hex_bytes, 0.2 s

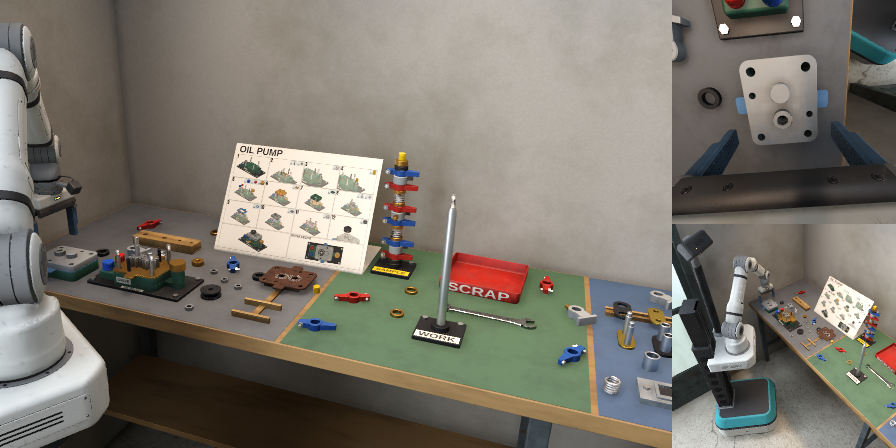R -668 576 1378, 0 100 0, -34 0 -94, 110. Base. Camera 1459, 1 35 94, 100 -3 0

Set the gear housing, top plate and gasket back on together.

8077FB9017F57F8800000800800800
